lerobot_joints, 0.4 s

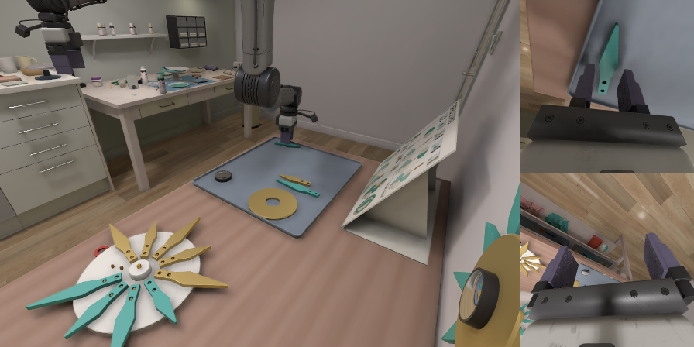R joints 72 22 -93 83 -105 78 -117, 553 -81 319, 0 0 -100, 0 -100 0, 94. L joints 2 -1 -127 79 2 -79 -87, -154 -51 39, 0 0 -100, 55 83 0, 34. Torso joints 702. Base. Camera 188 863 451, -21 -83 -52, -97 23 2
{"right_j1.pos": 72.1, "right_j2.pos": 22.3, "right_j3.pos": -93.4, "right_j4.pos": 82.8, "right_j5.pos": -105.5, "right_j6.pos": 78.1, "right_j7.pos": -117.4, "right_grip.pos": 100, "left_j1.pos": 1.7, "left_j2.pos": -1.2, "left_j3.pos": -127.0, "left_j4.pos": 78.9, "left_j5.pos": 2.2, "left_j6.pos": -78.8, "left_j7.pos": -87.0, "left_grip.pos": 37, "t1.pos": 701.7, "forward.pos": 0.0, "left.pos": 0.0, "turn_left.pos": 0.0}

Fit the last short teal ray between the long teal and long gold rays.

{"right_j1.pos": 72.1, "right_j2.pos": 22.4, "right_j3.pos": -93.4, "right_j4.pos": 82.8, "right_j5.pos": -105.5, "right_j6.pos": 78.1, "right_j7.pos": -117.4, "right_grip.pos": 100, "left_j1.pos": 1.4, "left_j2.pos": -1.4, "left_j3.pos": -127.0, "left_j4.pos": 77.1, "left_j5.pos": 2.1, "left_j6.pos": -77.3, "left_j7.pos": -86.8, "left_grip.pos": 37, "t1.pos": 701.6, "forward.pos": -0.1, "left.pos": -0.2, "turn_left.pos": 0.0}
